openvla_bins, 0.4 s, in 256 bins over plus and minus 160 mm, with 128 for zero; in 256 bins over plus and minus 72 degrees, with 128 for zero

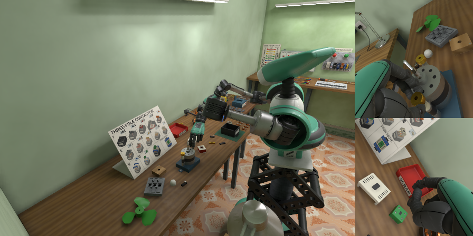R 220 -39 1365, 4 89 45, -99 -2 12, 0, tips 33 78 94, 29 110 121, 5 40 64, -10 37 58, -22 37 55. L 95 157 1161, -9 94 32, 32 -27 91, 15, tips 17 -32 124, 25 -62 126, 6 -61 124, -10 -43 56, -22 -41 51. Base. Camera 1578, -4 -90 -44

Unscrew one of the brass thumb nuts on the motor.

128 128 128 128 128 128 0 128 128 128 128 128 128 128 128 128 128 128 128 128 128 128 128 128 128 128 125 127 1 127 130 128 128 128 128 128 127 129 128 128 128 128 128 128 128 128 128
